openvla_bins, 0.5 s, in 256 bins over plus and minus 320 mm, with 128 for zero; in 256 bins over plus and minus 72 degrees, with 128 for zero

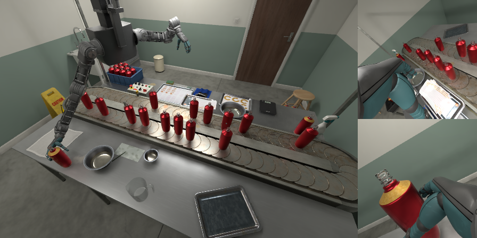R -916 270 1137, 61 78 -14, -73 47 -50, 96, tips 15 -12 123, 21 106 124, 4 106 125, -13 107 122. L 33 -616 1332, 1 72 70, -76 -45 47, 96, tips 15 12 123, 21 -106 124, 4 -106 125, -13 -107 122. Base. Camera 1837, -1 -72 -70

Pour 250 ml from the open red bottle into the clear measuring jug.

134 136 127 128 128 128 255 128 128 128 128 128 128 128 128 128 128 128 128 128 128 128 128 128 128 255 128 128 128 128 128 128 128 128 128 128 128 128 128 128 128
